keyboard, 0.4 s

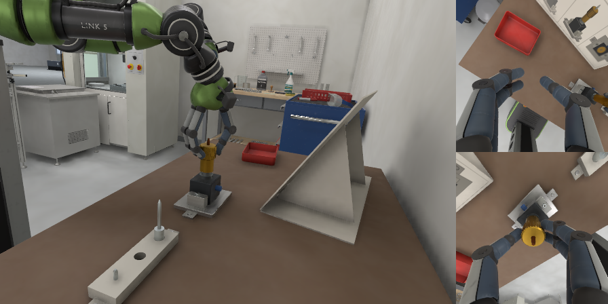R -27 171 556, 0 100 0, -84 0 -54, 28, tips 0 -23 145, 12 22 147, -12 23 147. L -13 77 837, 42 91 0, 17 -7 -98, 25, tips 0 22 145, 12 -21 146, -12 -21 146. Base. Camera 296, 3 30 95, 100 -8 0

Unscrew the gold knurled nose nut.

R> a1 w1 q17 x16 thumb 0 2 0 index 0 -3 0 middle 0 -3 -1
